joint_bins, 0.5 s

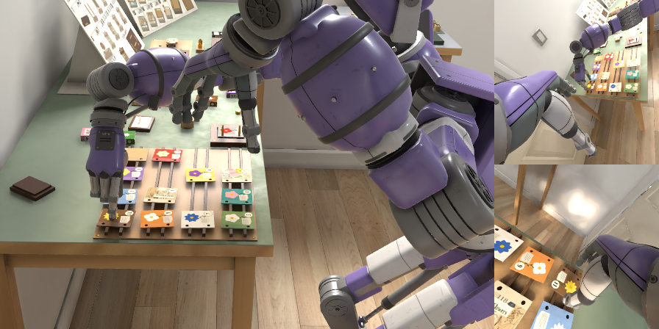R joints 112 1 -66 45 94 -73 -54, 615 100 45, 0 2 -100, -1 100 2, 41, tips 15 9 124, 15 85 126, 6 44 74, -10 40 66. L joints 139 77 -58 97 116 -100 -15, 421 340 323, 0 -1 -100, -67 75 0, 96, tips 15 12 123, 21 -106 124, 4 -106 125, -13 -107 122. Torso joints 308. Base. Camera 417 1060 676, -4 -87 -49, -100 2 4

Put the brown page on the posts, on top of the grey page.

120 127 128 125 125 134 122 106 128 129 128 128 128 128 128 128 128 128 128 128 128 128 128 128 128 128 128 255 128 128 128 128 128 128 128 128 128 128 128 128 128 128 128 128
